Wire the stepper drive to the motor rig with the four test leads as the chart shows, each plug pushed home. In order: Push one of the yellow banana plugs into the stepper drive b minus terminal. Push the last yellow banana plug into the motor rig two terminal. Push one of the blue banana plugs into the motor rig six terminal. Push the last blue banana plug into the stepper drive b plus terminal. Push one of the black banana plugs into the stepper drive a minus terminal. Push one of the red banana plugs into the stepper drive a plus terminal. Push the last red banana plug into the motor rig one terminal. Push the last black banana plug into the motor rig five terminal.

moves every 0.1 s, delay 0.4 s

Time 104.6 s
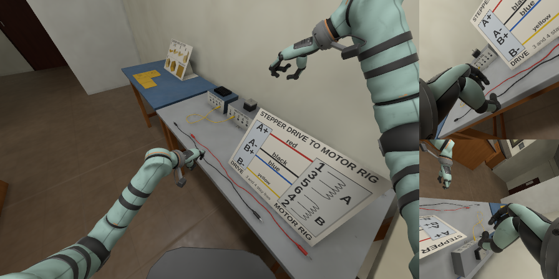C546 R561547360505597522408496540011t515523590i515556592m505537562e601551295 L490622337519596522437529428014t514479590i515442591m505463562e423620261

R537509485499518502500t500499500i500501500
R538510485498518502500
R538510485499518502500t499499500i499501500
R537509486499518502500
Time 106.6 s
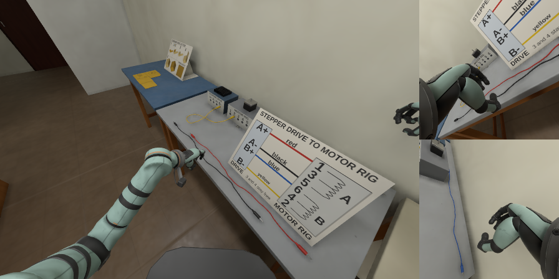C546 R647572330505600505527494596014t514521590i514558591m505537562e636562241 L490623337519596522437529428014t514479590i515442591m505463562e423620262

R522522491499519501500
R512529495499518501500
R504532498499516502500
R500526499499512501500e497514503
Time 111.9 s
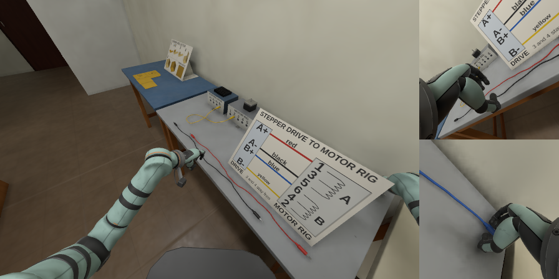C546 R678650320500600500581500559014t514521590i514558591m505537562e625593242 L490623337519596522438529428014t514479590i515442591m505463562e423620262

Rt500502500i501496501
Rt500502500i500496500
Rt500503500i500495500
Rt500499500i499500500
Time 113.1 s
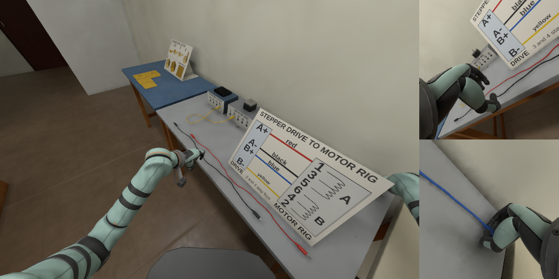C546 R678650320500600500581500559002t515528590i516547591m505537560e624593241 L490623337519596522437529428014t514479590i515442591m505463562e423620262

R498466479500491500500
R497461471500488500500t501508496m500500498
R496458467500486501500
R495457467500485501500
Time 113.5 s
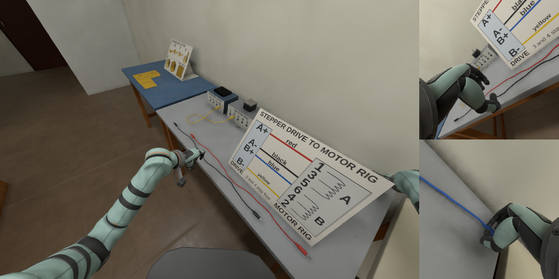C546 R678644319500600500580500560001t515528590i515547592m505537556e626591239 L490623337519596522437529428014t514479590i515442591m505463562e423620261

R495456468500485501500
R495456468500485500500
R496457468500485500500e499482470
R496457467499485501500e497487474
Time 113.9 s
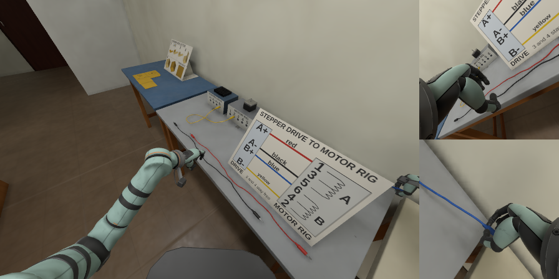C546 R677628308500600500569500572001t514529590i517547591m505537554e632581223 L490623337519596522437529428014t514479590i515442591m505463562e423620262

R496457467499485501500
R496457467500485501500
R496458467500485500500
R496460469499486500500
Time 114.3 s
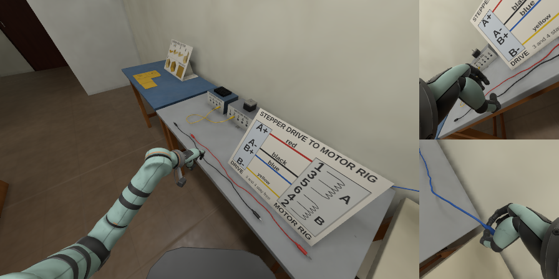C546 R675612296501600501553499585001t514529590i517547591m505537553e633571207 L490623337519596522437529428014t514479590i515442591m505463562e423620262

R497466474499489501500
R498474480499492501500
R498484488500495500500
R499492495500498500500
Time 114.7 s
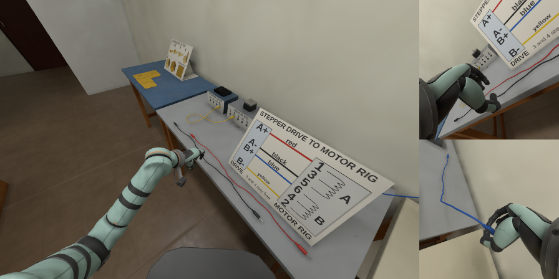C546 R673591280500600501530499595001t514529590i517547591m505537553e631566198 L490622337519596522437529428014t514479590i515442591m505463562e423620262

hold
hold
hold
hold
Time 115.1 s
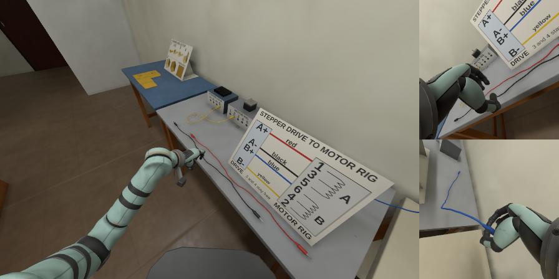C546 R673581272500600500518500598001t514529590i517547591m505537553e630562194 L490622337519596522437529428014t514479590i515442591m505463562e423620262

hold
B501501500
Rt502508497m500501499 B503503500
B507506500
B512511499
B517515499
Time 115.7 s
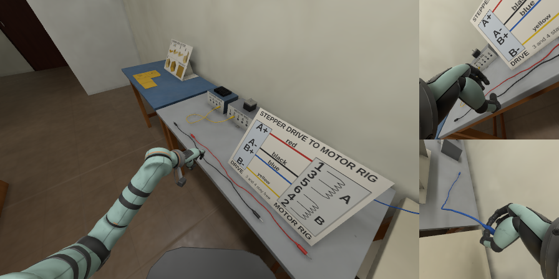C546 R673580272500600500517500598001t514529590i517547591m505537553e630562194 L490622337519596522437529428014t514479590i515442591m505463562e423620262

B521518499
B524522499
B528525499
B532528499
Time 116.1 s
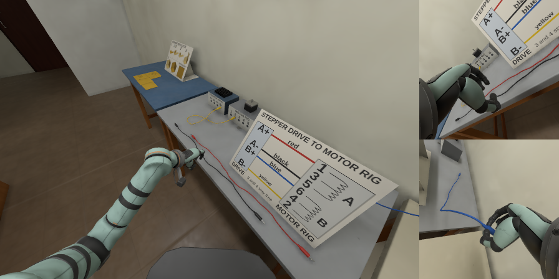C546 R672580272500600500517500598002t515528590i517547591m505538553e629562195 L489622338519596523437530428014t514479590i515442591m505463562e422620263

B535531499
B538534498
B541537498
B544540498
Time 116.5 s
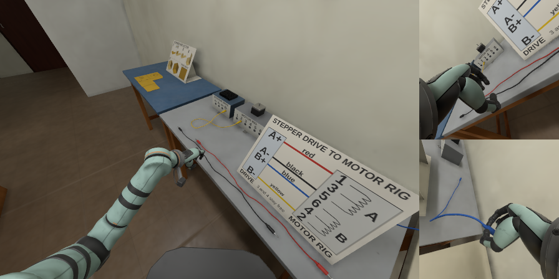C546 R672580272500600500517500598002t515528590i517547591m505538552e630562194 L490622337519596523438530428014t514479590i515442591m505463562e422620262

B546542498
Rt503508496 B549543498
B550545498
B552546498
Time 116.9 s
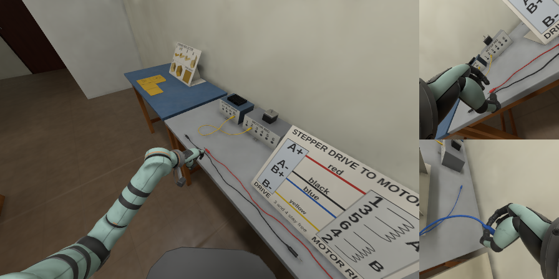C546 R672580272500600500517500598002t515528590i517547591m505538552e629562195 L489622337519596523437530428014t514479590i515442591m505463562e422620263

B553547498
B554548498
B554549498
B555549497
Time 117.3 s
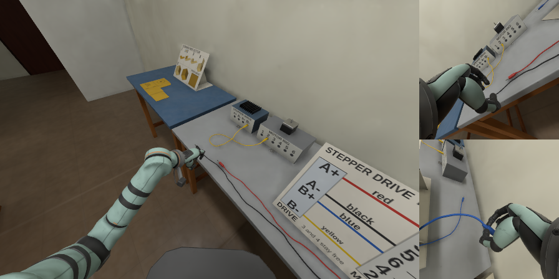C546 R673580272500600500517500598002t516528590i517547591m505538552e630562194 L490622337519596522437529428014t514479590i515442591m505463562e423620262

B554548497
B553547498
B553547498
B551546498
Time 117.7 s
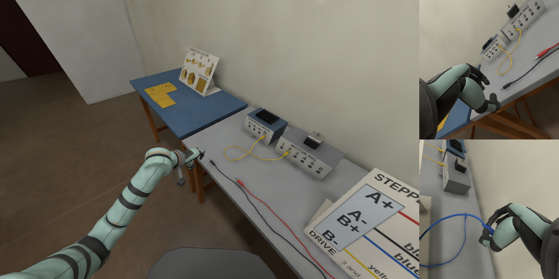C546 R672580272500600500517500598002t516528590i517547591m505538552e630562194 L490622337519596522437529428014t514479590i515442591m505463562e423620262

B549544498
B548543498
B546541498
B543539498
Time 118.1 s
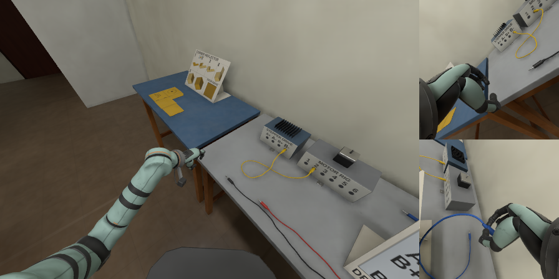C546 R673580272500600500517500598002t516528590i517547591m505538552e630562194 L490622337519596522437529428014t514479590i515442591m505463562e423620262

B540536498
B538533498
B534530499
B530527499
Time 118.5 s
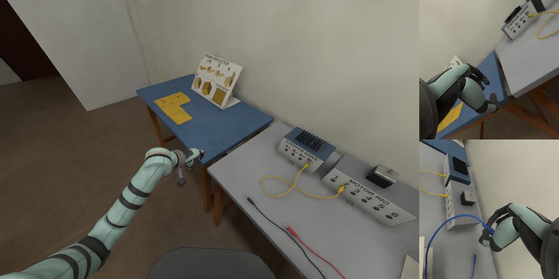C546 R673580272500600500517500598002t516528590i517547591m505538552e630562194 L490623337519596522438529428014t514479590i515442591m505463562e423620262

B527524499
B523521499
B519517499
B515513499
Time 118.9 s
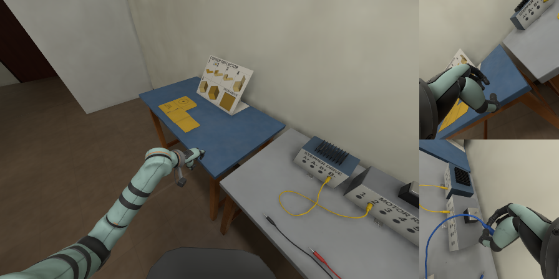C546 R673580271500600500517500598002t516528590i517547591m505538552e631562193 L490623337519596522438529428014t514479590i515442591m505463562e424619261

B511510499
B506506500
hold
hold
